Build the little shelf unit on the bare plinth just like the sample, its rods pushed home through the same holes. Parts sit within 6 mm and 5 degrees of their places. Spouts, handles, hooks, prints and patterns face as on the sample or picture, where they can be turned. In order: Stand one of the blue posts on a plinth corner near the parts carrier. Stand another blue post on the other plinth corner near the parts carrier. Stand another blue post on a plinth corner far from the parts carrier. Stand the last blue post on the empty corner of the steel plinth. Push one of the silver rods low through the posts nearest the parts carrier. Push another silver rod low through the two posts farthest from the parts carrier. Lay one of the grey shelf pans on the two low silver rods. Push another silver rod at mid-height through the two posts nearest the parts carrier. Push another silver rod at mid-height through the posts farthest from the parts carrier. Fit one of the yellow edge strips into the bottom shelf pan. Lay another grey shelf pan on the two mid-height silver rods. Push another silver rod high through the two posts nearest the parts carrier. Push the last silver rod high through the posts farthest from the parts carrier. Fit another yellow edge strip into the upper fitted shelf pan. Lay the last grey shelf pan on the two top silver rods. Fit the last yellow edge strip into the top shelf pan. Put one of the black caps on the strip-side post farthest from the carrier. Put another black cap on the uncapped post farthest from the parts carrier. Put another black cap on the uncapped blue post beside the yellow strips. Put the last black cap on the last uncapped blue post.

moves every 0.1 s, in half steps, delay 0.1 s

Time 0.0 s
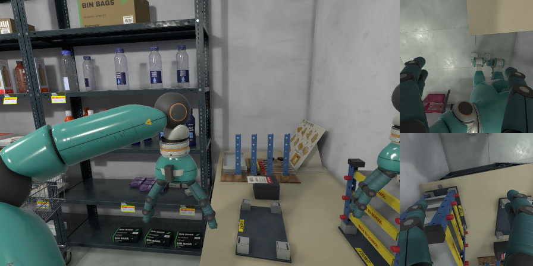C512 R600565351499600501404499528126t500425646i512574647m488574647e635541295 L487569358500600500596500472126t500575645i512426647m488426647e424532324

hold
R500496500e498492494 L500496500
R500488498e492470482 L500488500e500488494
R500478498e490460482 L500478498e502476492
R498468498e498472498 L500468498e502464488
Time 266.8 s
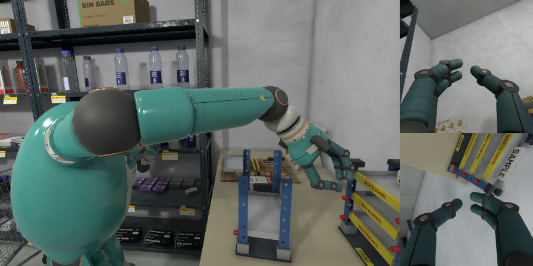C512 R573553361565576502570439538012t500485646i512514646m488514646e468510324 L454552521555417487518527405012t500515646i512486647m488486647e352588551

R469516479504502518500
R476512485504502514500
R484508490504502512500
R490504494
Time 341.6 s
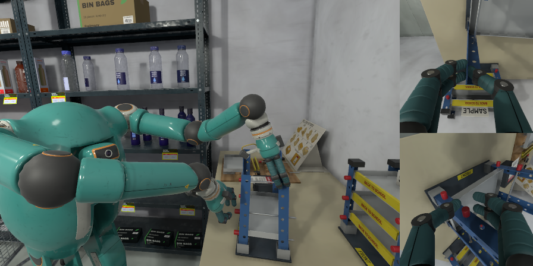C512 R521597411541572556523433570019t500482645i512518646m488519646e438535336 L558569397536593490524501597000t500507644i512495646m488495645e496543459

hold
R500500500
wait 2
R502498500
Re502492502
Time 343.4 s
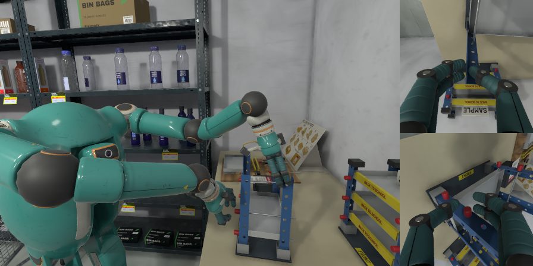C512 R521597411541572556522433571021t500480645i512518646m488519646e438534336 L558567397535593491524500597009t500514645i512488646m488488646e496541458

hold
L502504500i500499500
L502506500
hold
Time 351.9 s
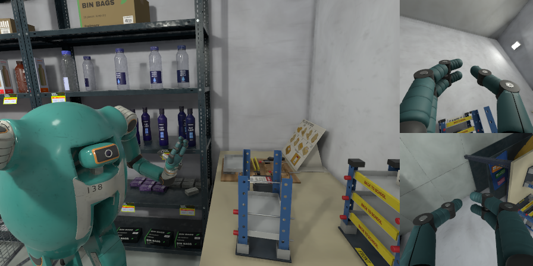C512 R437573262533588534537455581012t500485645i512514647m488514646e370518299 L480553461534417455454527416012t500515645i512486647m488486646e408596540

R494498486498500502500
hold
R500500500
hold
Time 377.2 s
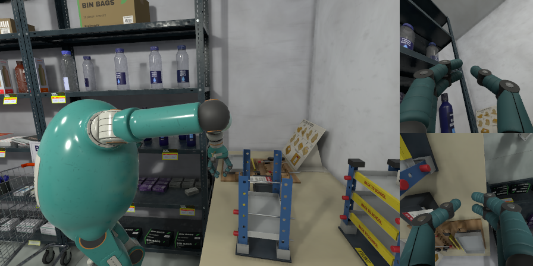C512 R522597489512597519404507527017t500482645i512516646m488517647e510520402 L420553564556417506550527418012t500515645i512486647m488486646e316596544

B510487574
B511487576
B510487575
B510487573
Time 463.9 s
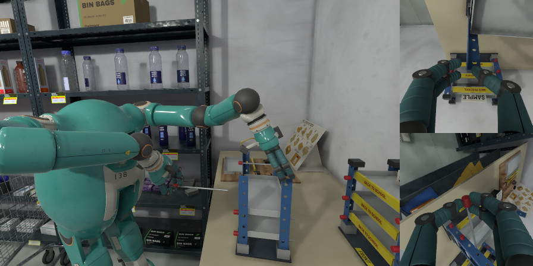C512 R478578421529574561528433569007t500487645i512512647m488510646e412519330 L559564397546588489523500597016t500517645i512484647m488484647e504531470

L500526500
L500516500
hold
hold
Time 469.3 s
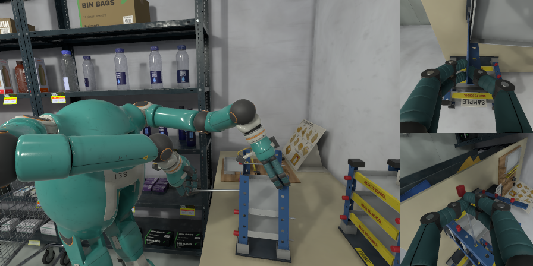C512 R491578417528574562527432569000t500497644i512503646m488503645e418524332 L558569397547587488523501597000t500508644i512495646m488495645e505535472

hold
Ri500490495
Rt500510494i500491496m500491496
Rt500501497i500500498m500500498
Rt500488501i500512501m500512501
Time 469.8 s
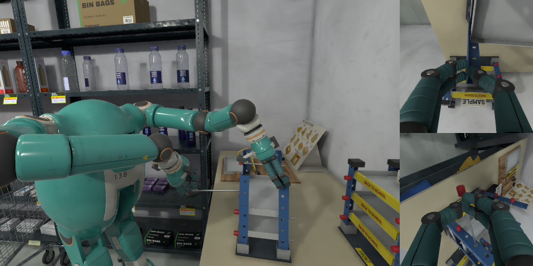C512 R491578417528574562527432569000t500497643i512502645m488502645e418524332 L558569397547587488523501597000t500508644i512495646m488495645e505535472

Rt500481502i500517501m500517501
Rt500482503i500518502m500518502
Rm500511501
Ri500506501
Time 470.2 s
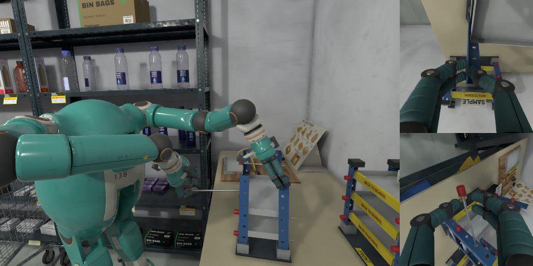C512 R491578417528574562527432569024t500479645i512520647m488520646e418524332 L558569397547587488523501597000t500508644i512495646m488495645e505535472

Rt500499500i500502500
hold
Rt500501500i500499500
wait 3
R492504500498500494500
R484508500496500488500
R480510503496500484500 Lt500477486m500517491
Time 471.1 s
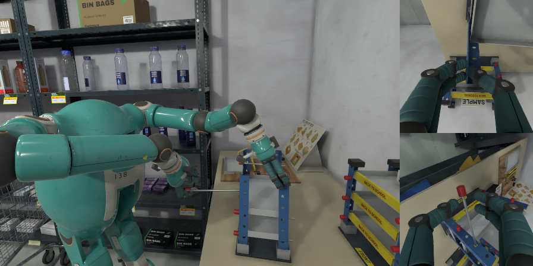C512 R490578417530573561525432569025t500478645i512520647m488521647e416523331 L558569397547587488523501597000t500508644i512495646m488495645e505535472

R482510502498500486500
R490510506498498490500
R498510508
R504512510
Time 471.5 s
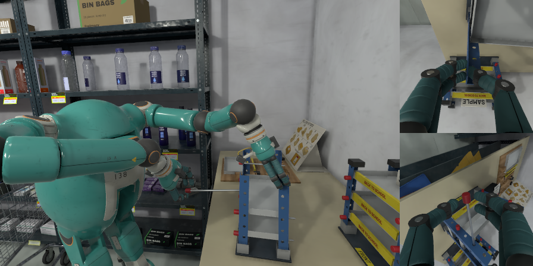C512 R487580418537572560518432571025t500478645i512520647m488521647e414524330 L558569397547587488523501597000t500508644i512495646m488495645e505535472

R504512508
hold
R502502502
hold
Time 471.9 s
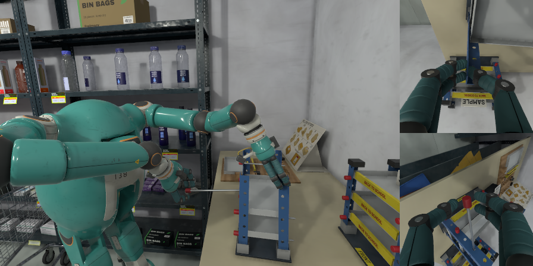C512 R488582419536572560518432571025t500478645i512520647m488521647e416525331 L558569397547587488523501597000t500508644i512495646m488495645e505535472

R500500500
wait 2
Rt500505500i500494500m500495500
hold
Rt500505500m500495500
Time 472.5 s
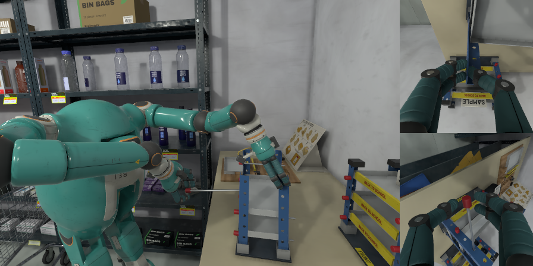C512 R488582419536572560518432571021t500480645i512518647m488519647e416525331 L558569397547587488523501597000t500508644i512495646m488495645e505535472

Rt500505500i500494500m500495500
Rt500505500i500494500m500495500
Rt500505500i500494500m500495500
Rt500499500i500499499m500495500
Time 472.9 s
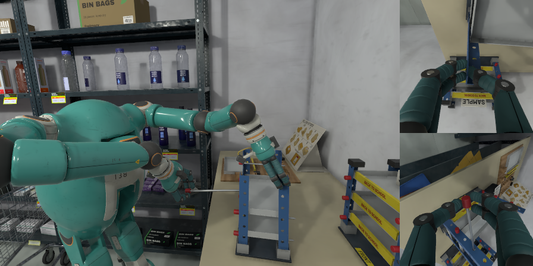C512 R488582419536572560518432571011t500485646i512513648m488514647e416525331 L558569397547587488523501597000t500508644i512495646m488495645e505535472

Rt500499500m500495500
Rm500494500
Rt500505498i500496499m500498499
Rt500512495i500491497m500494497
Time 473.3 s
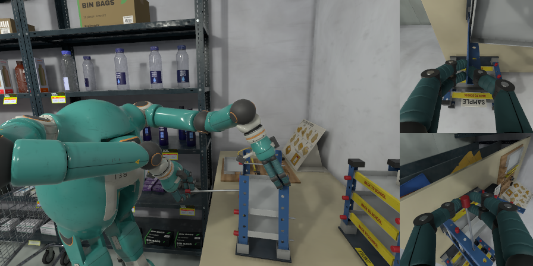C512 R488582419536572560518432571010t500484646i512513647m488509647e416525331 L558569397547587488523501597000t500507644i512495646m488495645e505535472

Rt500518492i500487495m500490495
Rt500519491i500486494m500488494
Rt500515493i500488495m500490495
Rt500512495i500489496m500492496
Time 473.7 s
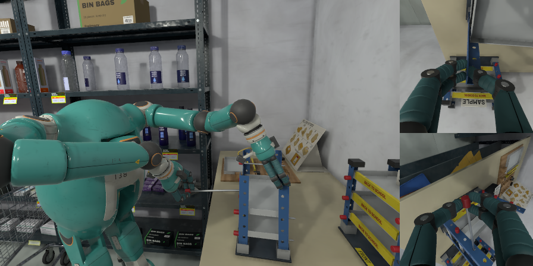C512 R488582419536572560518432571007t500486645i512512647m488509646e416525331 L558569397547587488523501597000t500507644i512495646m488495645e505535472

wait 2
R502494500500500502500t500515494i500487495m500490496
R502488500502500506500i500486494
R504484498502500508500
R504484498502500510500
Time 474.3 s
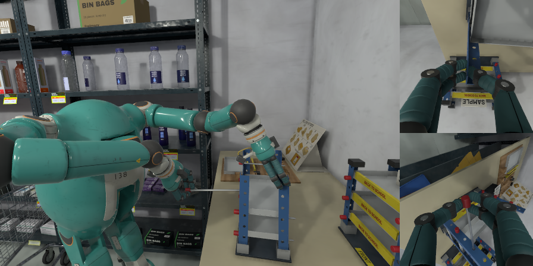C512 R488581419534572560520432570007t500487645i512512647m488509646e416524331 L558569397547587488523501597000t500507644i512495646m488495645e505535472

R506484498502500510500t500516493i500485494m500489495
R506486498502500508500t500518491i500483493m500487494
Rt500520490i500482492m500485493
Rt500521489i500481491
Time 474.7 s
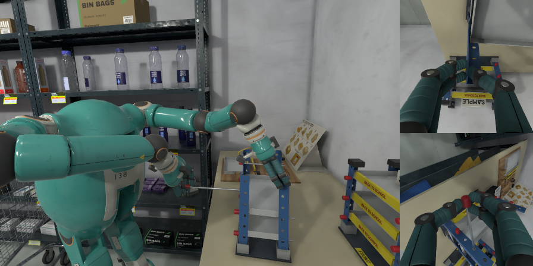C512 R489578419529573561525432569006t500487645i512512647m488509646e417523332 L558569397547587488523501597000t500508644i512495646m488495645e505535472

R504498500
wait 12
Lm500517492
hold
hold
hold
hold
hold
Rt500520490i500480490
hold
R506500498
R512500496
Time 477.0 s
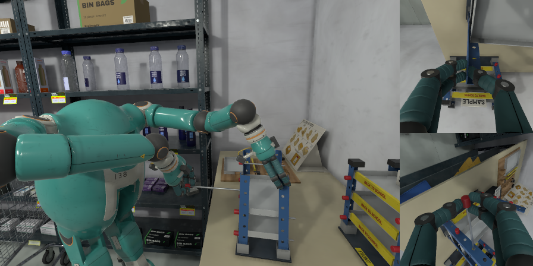C512 R489578419529573561525432569006t500487645i512511646m488509646e418523332 L558569397547587488523501597000t500507644i512495646m488495646e505535472

R514498496
hold
R512498496
hold
hold
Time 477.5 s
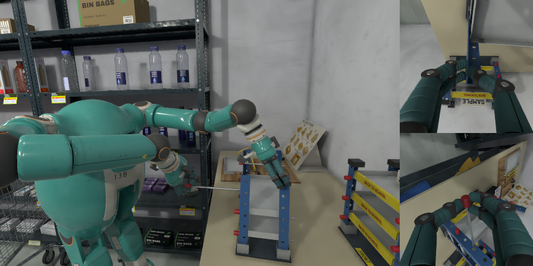C512 R489578419528574561525432569006t500487645i512511646m488509646e418524332 L558569397548587488523501597000t500507644i512495646m488495646e505535472

R516498494
R520498493
hold
R512498496
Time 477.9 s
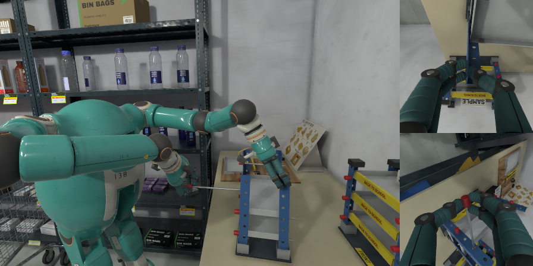C512 R491578419528574561525432569006t500487645i512511646m488509646e419524333 L558569397548587488523501597000t500507644i512495646m488495646e505535472

Re502492502
hold
hold
R526498491500502498500
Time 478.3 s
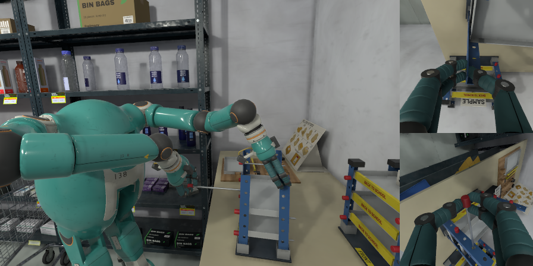C512 R491578419528574562525432569006t500487645i512511646m488509646e419523333 L558569397548587488523501597000t500507644i512495646m488495646e505535472

R544498487
R558498483500504496500
R564498482
R564498482498502496500
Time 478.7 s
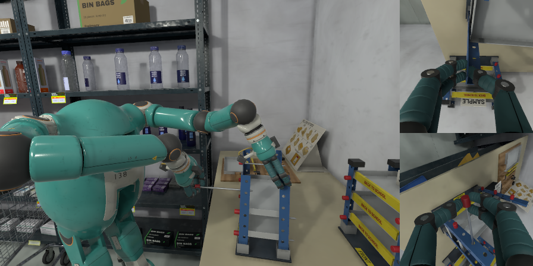C512 R500578417529573561525432569006t500487645i512511646m488509646e423526335 L558569397548587488523501597000t500507644i512495646m488495646e505535472

R566498480498502496500
R566498480498504496500e531504521
R564498482e531504521
R560496482498504496500e528506519
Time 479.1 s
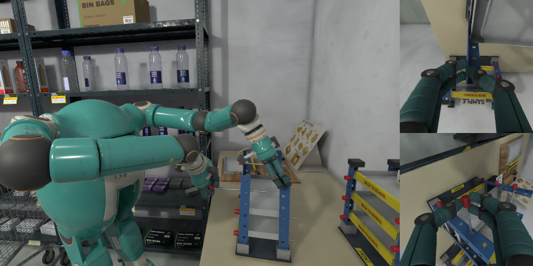C512 R511578414530574560525433570006t500487645i512511646m488509646e430527339 L558569397548587488523501597000t500507644i512495646m488495646e505535472

R550498485i500479489m500487494e522508517
R534496489e512502510
R520498493500502496500
R510500496
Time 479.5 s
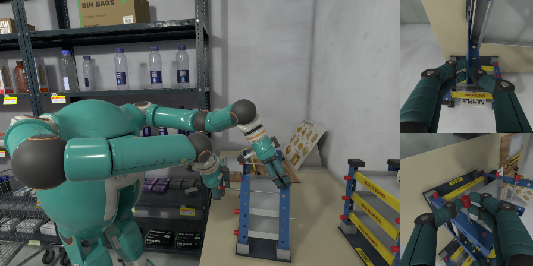C512 R517578413531574560525433570006t500487645i512511646m488509646e433529341 L558569397548587488523501597000t500507644i512495646m488495646e505535472

hold
R510498494
R518498494500504498500
R526498493500508498500
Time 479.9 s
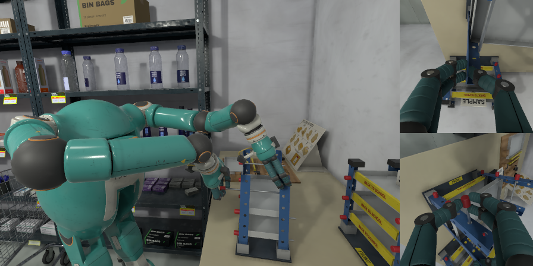C512 R517578412532573560525432569006t500487645i512511646m488509646e433529342 L558569397548587488523501597000t500507644i512495646m488495646e505535472

R530496493
R530498491500504500500
R530498491
R530498489
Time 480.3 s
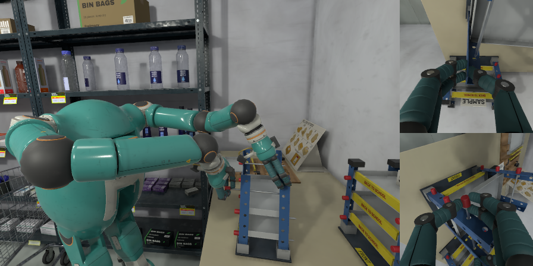C512 R522578412532574559528433569006t500487645i512511646m488509646e436529344 L558569397548587488523501597000t500507644i512495646m488495646e505535472

R530498489
R528498491
hold
hold
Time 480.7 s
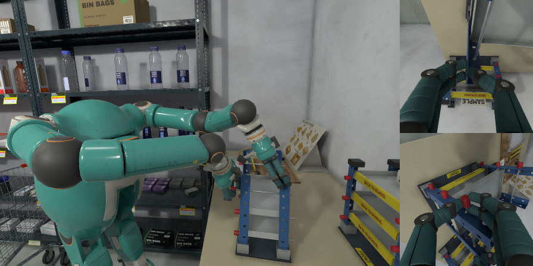C512 R525578411532574560528433569006t500487645i512511646m488508646e438530346 L558569397548587488523501597000t500507644i512495646m488495646e505535472

hold
R508498496t500510496i500489495m500493497
R506498496t500501500i500499500m500499500
R502498498t500499500i500501500m500502500
R500498498t500498500i500503500m500503500
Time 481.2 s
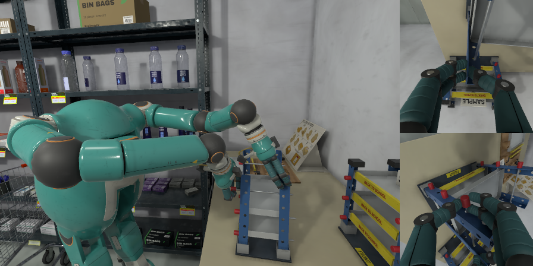C512 R525578411533574559527433569009t500484646i512512647m488509646e437530345 L558569397547587488523501597000t500507644i512495646m488495646e505535472

R500500498t500497500i500504500m500505500
R498500500t500495500i500506500m500509501
R486500502m500511501
R474498509t500498500m500512501e484486486
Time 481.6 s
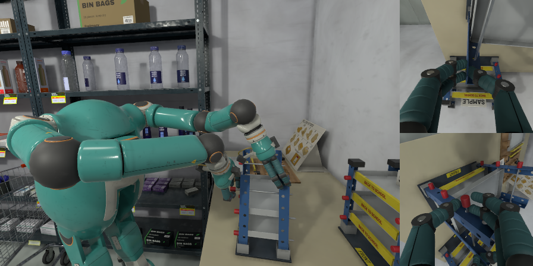C512 R524577411533573559527432568019t500480646i512517646m488515646e436530344 L558569397547587488523501597000t500507644i512495646m488495646e505535472

R474494517m500506500
R485484522m500501500
R502484518m500498500
R518488510
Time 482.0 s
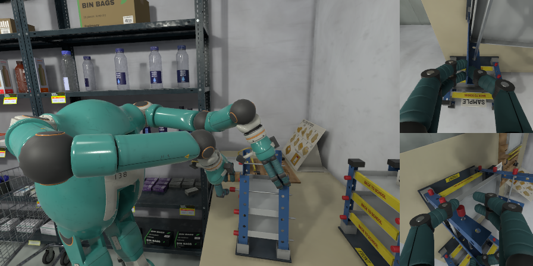C512 R521575415534573559527432568023t500479646i512519647m488520646e435527344 L558569397547587488523501597000t500507644i512495646m488495646e505535472

R528494501
R534496493
R538496489
R536496491t500503499
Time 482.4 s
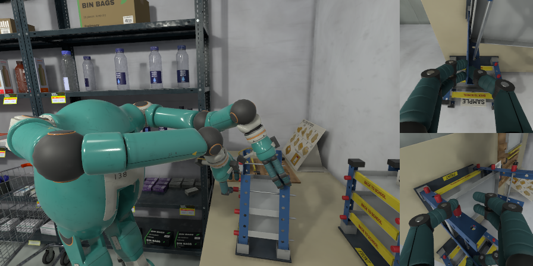C512 R525575415532574559528433568024t500478646i512519647m488519646e439528347 L558569397548587488523501597000t500507644i512495645m488495646e505535472

R524496493
hold
Rt500504499
Rt500505499
hold
R510498496t500505499
